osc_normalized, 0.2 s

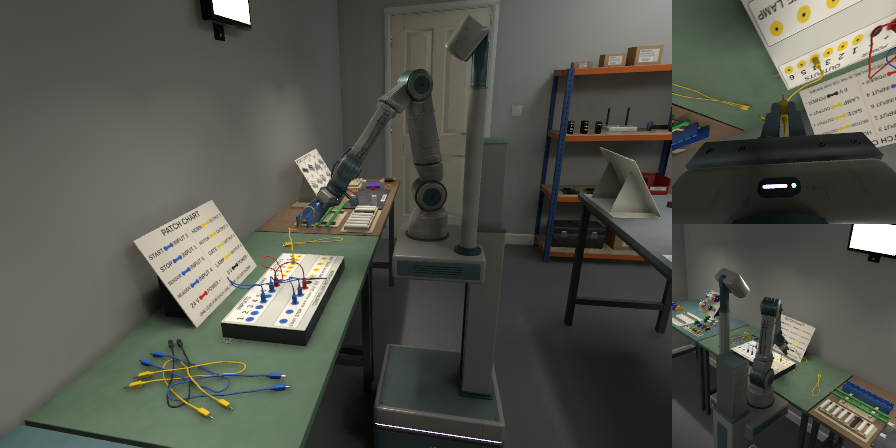R 446 159 190, 56 1 -83, 24 95 18, 11. Base. Camera 36 1477 639, 24 -92 -32, -97 -23 -5

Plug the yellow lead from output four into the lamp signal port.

[-0.143, 0.116, -0.168, -0.054, 0.007, -0.063, 1.00, 0.000, 0.000, 0.000]
